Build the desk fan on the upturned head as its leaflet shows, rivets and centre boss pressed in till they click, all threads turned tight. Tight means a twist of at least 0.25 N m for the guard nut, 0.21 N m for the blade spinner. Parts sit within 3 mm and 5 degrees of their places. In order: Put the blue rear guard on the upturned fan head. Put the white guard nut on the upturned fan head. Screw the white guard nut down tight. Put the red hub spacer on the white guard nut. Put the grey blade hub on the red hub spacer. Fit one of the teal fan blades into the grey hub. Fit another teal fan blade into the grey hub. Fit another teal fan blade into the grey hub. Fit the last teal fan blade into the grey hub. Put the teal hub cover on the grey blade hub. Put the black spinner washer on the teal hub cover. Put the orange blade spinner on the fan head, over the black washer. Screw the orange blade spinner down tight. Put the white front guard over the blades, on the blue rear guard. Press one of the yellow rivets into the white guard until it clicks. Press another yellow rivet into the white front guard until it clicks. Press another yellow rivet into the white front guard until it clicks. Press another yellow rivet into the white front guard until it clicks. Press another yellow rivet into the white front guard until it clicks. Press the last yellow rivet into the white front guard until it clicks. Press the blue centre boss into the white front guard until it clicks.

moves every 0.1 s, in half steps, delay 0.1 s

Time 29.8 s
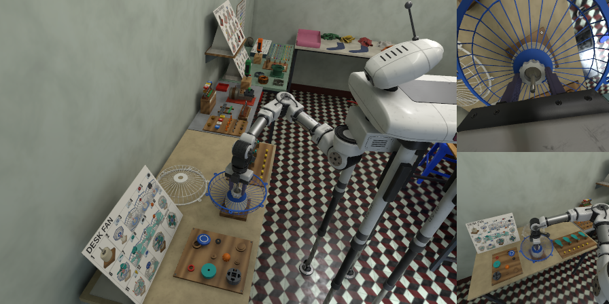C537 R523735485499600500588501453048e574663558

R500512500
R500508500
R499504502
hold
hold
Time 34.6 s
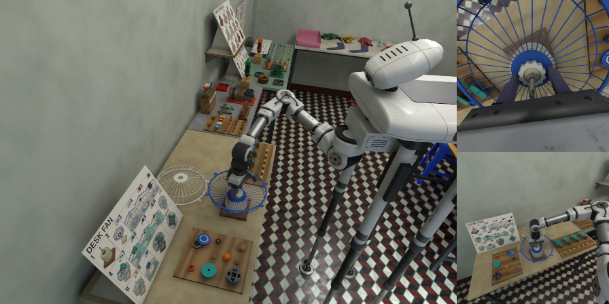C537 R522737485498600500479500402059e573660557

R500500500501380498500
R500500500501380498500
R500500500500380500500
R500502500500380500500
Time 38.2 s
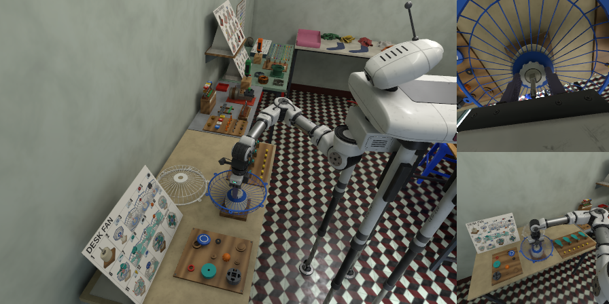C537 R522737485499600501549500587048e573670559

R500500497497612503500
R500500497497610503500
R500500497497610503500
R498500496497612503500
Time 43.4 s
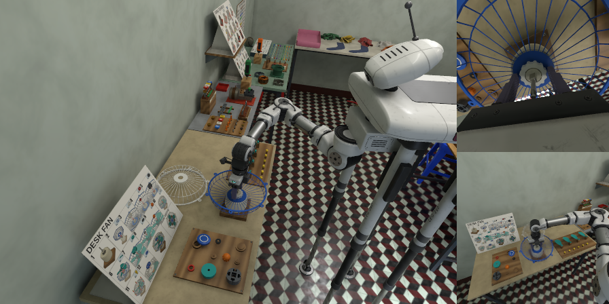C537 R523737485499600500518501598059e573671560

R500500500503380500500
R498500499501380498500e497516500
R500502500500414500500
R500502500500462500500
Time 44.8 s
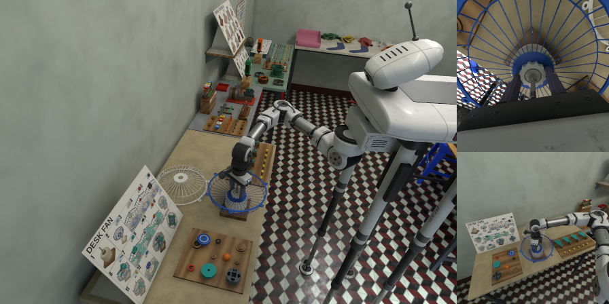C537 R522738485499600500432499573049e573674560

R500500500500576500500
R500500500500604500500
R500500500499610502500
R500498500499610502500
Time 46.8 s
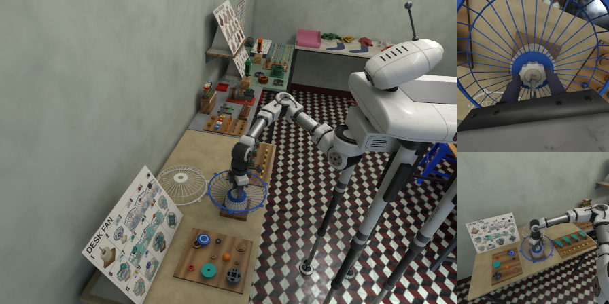C537 R523738485500600500521500402049e573663558

R496496499500612503500e498486493
R496496499500612503500
R494496501500612503500
R494496501499612502500
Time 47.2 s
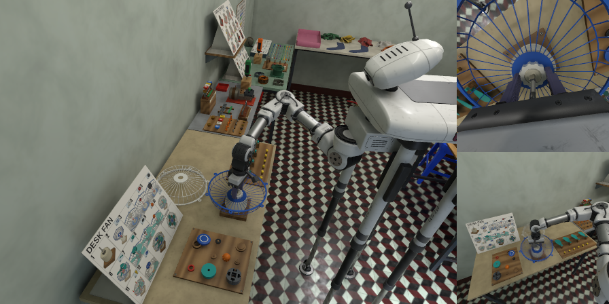C537 R523738485499600500444499417049e573660557

R496496502499612502500
R496496502500612503500
R496496502500610503500
R496496502500580503500
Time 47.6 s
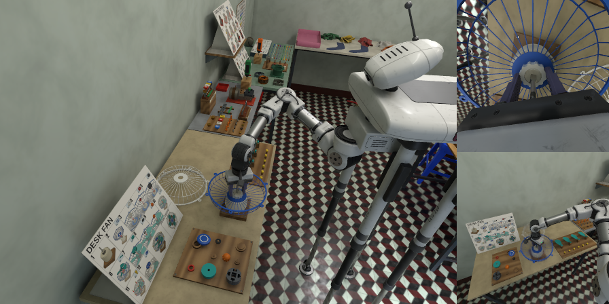C537 R523738485499600500400499494049e573654555

R497496503500536503500
hold
hold
R499496502502500501510
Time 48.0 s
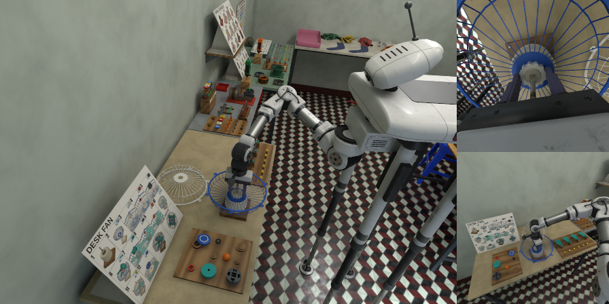C537 R523738484499600500402499520049e573653555

hold
hold
hold
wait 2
R500500500500486500500
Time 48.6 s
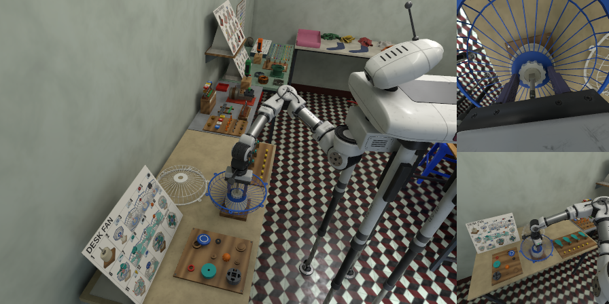C537 R523737485499600500402499520059e573653555

R500500500500442500500
R500500500500402500500
R500500500500382500500
R500500500502380501500e498528509
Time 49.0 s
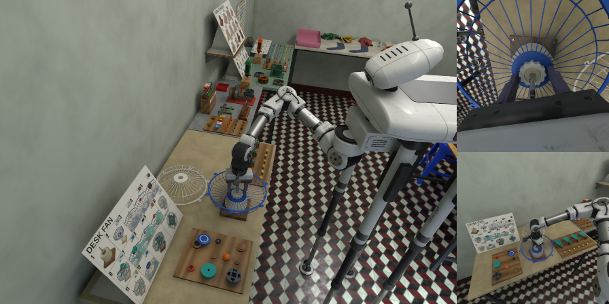C537 R522737485499600500404499472059e574656556

R500502500503380500500
R498502499501380498500
R500500500500380500500
R500500500500380500500
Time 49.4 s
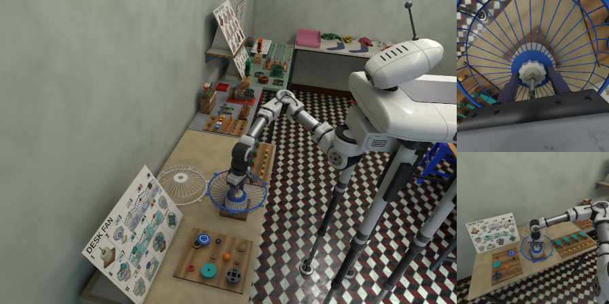C537 R522738485499600500460500408059e573661557

R500500500502380501500
R498500499502380501500
R500500500501380498500
R502500501501380498500
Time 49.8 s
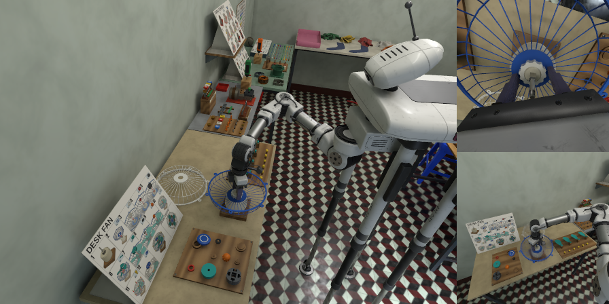C537 R522738485498600500544501410059e573664558

R500500500500380500500
R500500500500380500500e501524506
R500500500503378500500
R500502500503378500500
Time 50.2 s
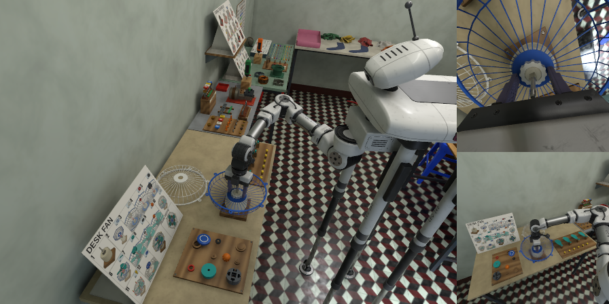C537 R522738485499600500594501465059e573667559

R501502498500380500500
R500500500500380500500
R499500502501380498500
R500500500501380498500
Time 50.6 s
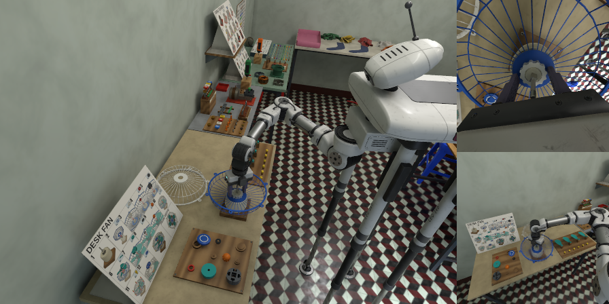C537 R523738485498600500587502550059e573670559

R500500500501380498500
R500500500502380501500
R500500500502380501500
R500500500501380498500
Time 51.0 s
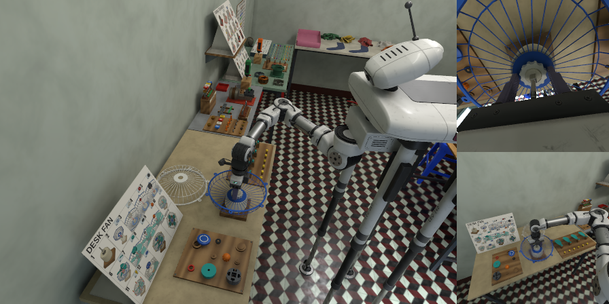C537 R522738485499600500518500598059e573671559

R500500500501380498500
R500500500500394500500e498514499
R500500500500438500500
R500500500500478500500
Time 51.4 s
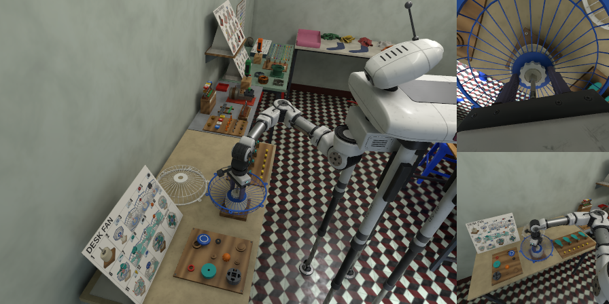C537 R522738485499600500439499579059e573673560

hold
hold
R500500500500502500460
R500500500500500500460
R500500500500500500460
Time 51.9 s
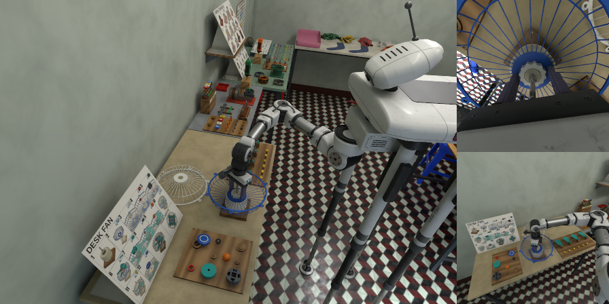C537 R522738485499600500432499573059e573674560

hold
hold
R500500500500500500490
R500500500500514500490
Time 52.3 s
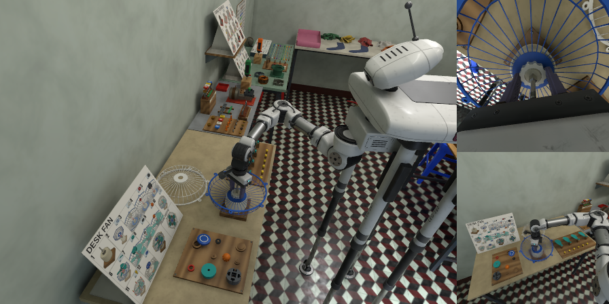C537 R522738485499600500432499573049e573674560

R500500500500552500490
R500500500500588500500
R500500500500606500500
R500500500500608500500
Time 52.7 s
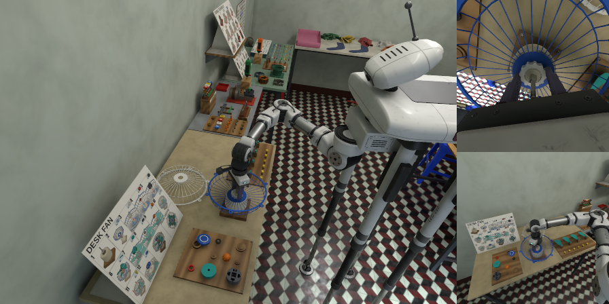C537 R522738485499600500469500595049e573673560

R500500500499608502500
R500500500499608502500
R501500498499608502500
R500500497497608500500e500500500
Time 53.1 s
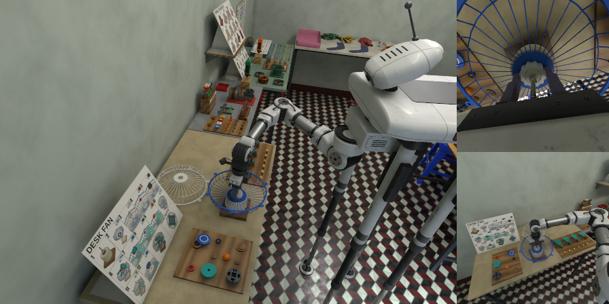C537 R522738485499600501554500584049e573670559

R500500497497610500500
R500500497496610502500
R500500497497608503500
R498500496497608503500
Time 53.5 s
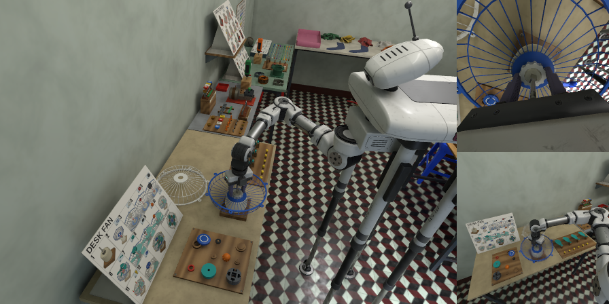C537 R523738485500600501595500531049e573669559

R498500496497608503500
R498500496497608503500
R497500497499608504500
R497500497499608504500
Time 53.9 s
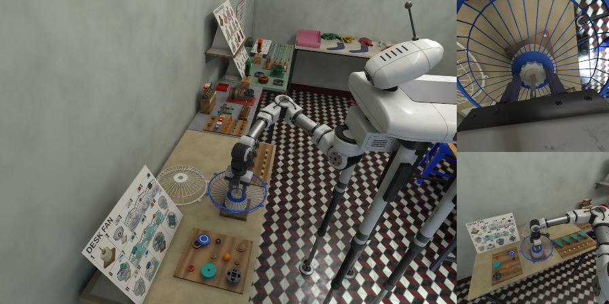C537 R523738485500600500584500446049e573666559

R495498496499610504500
R495498496500610503500
R495498496500608503500e498490496
R496498499500608503500
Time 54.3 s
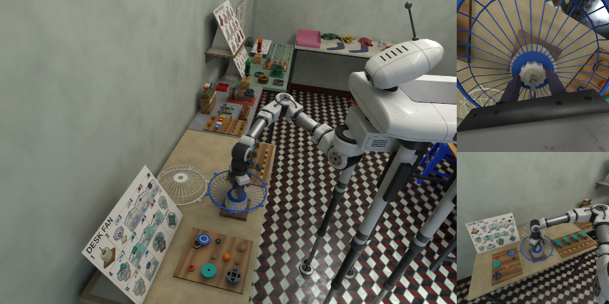C537 R523738485500600500521500402049e573664558

R496498499500608503500
R496498499500608503500
R496498499500610503500
R494498501502602501500
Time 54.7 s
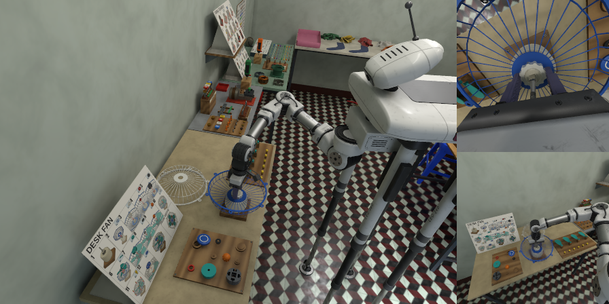C537 R523738485499600500446499416049e573660557

R494498501502578501500
R496498502502556501500
R497498500499548502500
R498498499499542502500
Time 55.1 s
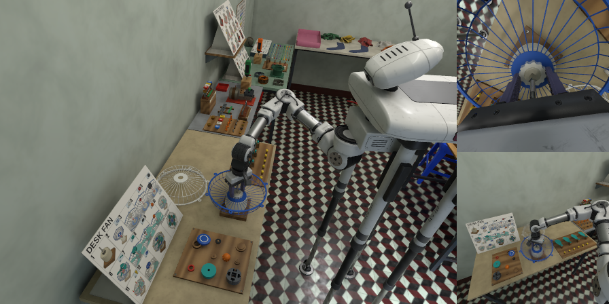C537 R523738485499600500414499449050e573658556

R500500500500486500500
hold
hold
hold
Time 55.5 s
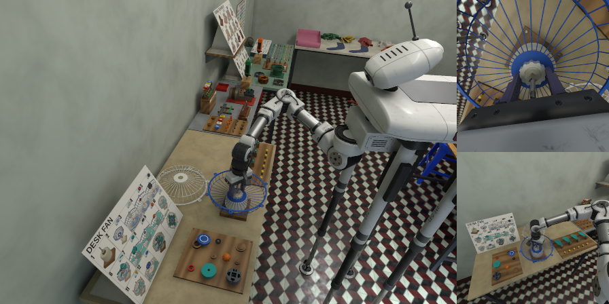C537 R523738485499600500417499444048e573658557

hold
R500500500501506498500
R500500500501514498500
R500500500500518500500
R500500500500518500500
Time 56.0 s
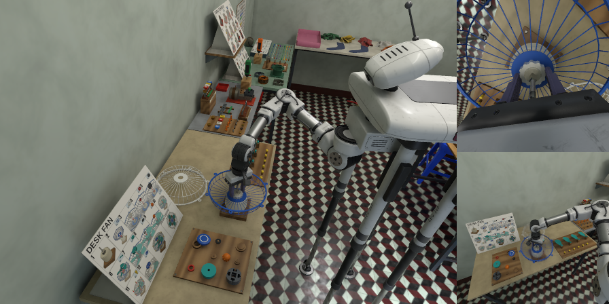C537 R523738485499600500414499448048e573658556

R500500500500520500500
R500500500500520500500
R500500500500516500500
R500500500500510500500
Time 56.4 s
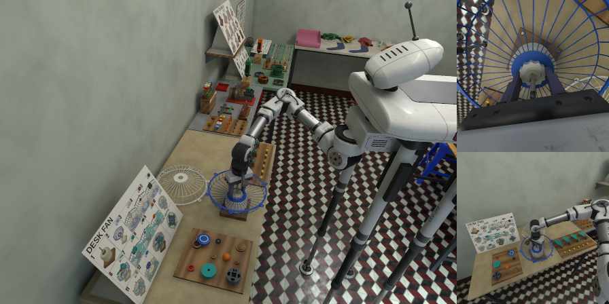C537 R523738485499600500409499458048e573657556

R500500500500508500500
R500500500500508500500
R500500500500510500500
R500500500500510500500
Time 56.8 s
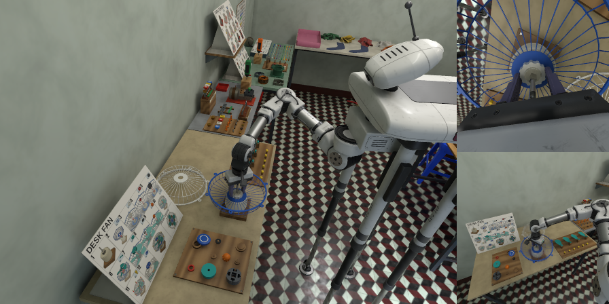C537 R523738485499600500407499462048e573657556

R500500500500510500500
R500500500500498500500
hold
hold
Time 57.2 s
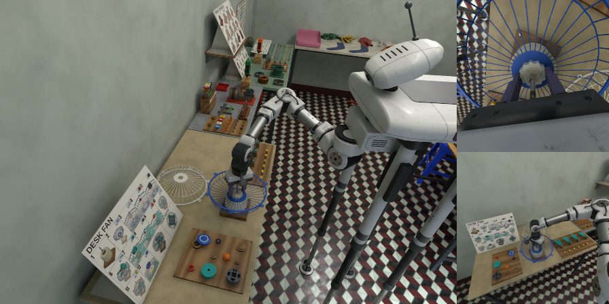C537 R523738485499600500406499465048e573656556

hold
hold
R500500500500496500511
hold
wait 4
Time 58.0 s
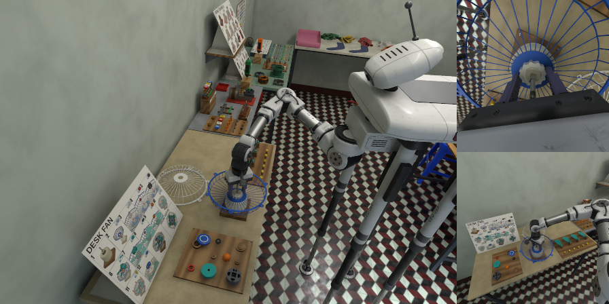C537 R523738485499600500407499464059e573657556

R500500500500500500500
hold
R500492500
R500478500
R498458499
